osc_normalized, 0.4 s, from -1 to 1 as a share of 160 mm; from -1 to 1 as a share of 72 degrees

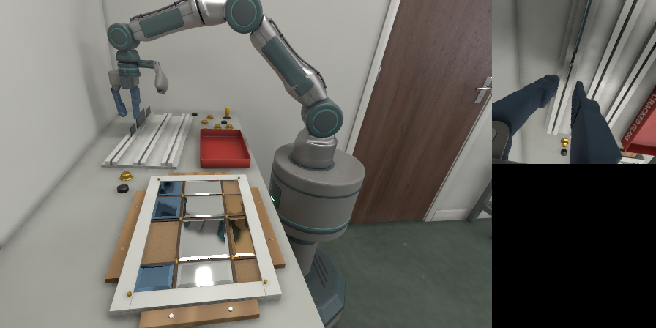R 679 -116 95, 0 1 -100, -100 7 0, 27. Base. Camera 440 808 405, -17 -86 -48, -99 15 8

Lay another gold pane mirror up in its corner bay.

[0.026, -0.036, -0.059, 0.000, 0.000, 0.000, 0.40, 0.000, 0.000, 0.000]
